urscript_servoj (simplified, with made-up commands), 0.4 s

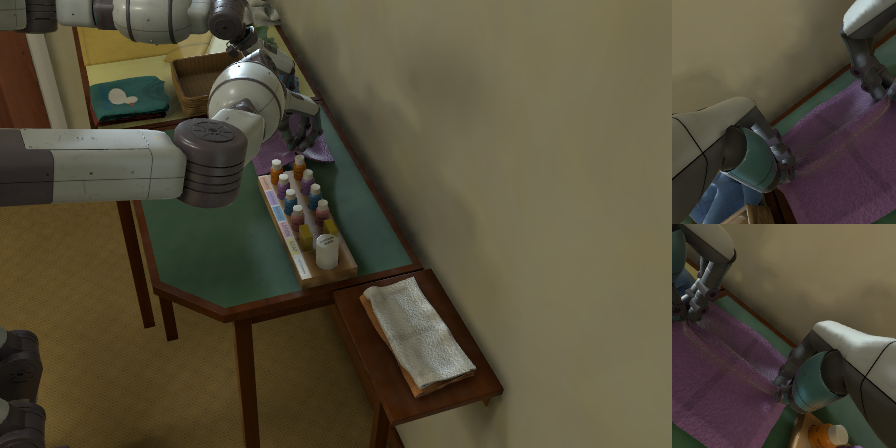R joints 97 1 -98 69 46 -64 73, 792 250 62, -6 0 -100, 99 16 -6, 0, tips 21 51 153, 30 71 156, 6 72 153. L joints 64 56 -47 85 58 -55 15, 796 439 61, -6 -1 -100, -99 12 6, 0, tips 22 -48 154, 31 -65 156, 6 -64 154. Torso joints 490. Base. Camera 379 -1128 1134, 26 68 -68, 94 -33 3
right: servoj([1.6973, 0.0168, -1.7063, 1.2113, 0.8077, -1.1094, 1.2716])
right: rq_move(255)
right: set_thumb([0.021, 0.051, 0.153])
right: set_index([0.030, 0.071, 0.156])
right: set_middle([0.006, 0.072, 0.153])
left: servoj([1.1130, 0.9694, -0.8162, 1.4765, 1.0037, -0.9679, 0.2679])
left: rq_move(255)
left: set_thumb([0.022, -0.048, 0.154])
left: set_index([0.031, -0.065, 0.156])
left: set_middle([0.006, -0.064, 0.154])
set_torso([0.490])
set_base([0.000, 0.000, 0.0000])

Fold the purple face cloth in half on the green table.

right: servoj([1.7022, 0.0198, -1.7007, 1.2187, 0.8119, -1.1178, 1.2684])
right: set_thumb([0.023, 0.070, 0.146])
right: set_index([0.029, 0.055, 0.150])
right: set_middle([0.006, 0.071, 0.152])
left: servoj([1.1189, 0.9718, -0.8131, 1.4824, 1.0074, -0.9787, 0.2687])
left: set_thumb([0.023, -0.067, 0.147])
left: set_index([0.029, -0.049, 0.150])
left: set_middle([0.007, -0.060, 0.152])
